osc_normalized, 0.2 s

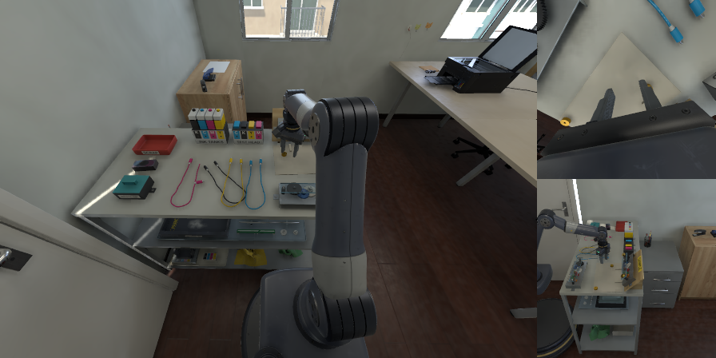R 607 64 77, -1 0 -100, 50 87 0, 46. Base. Head 0 50. Camera 19 154 594, 64 0 -77, 0 -100 0

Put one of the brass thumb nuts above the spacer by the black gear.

[0.149, 0.035, -0.023, -0.003, -0.005, 0.211, 0.22, 0.000, 0.000, 0.000, 0.000, 0.000]
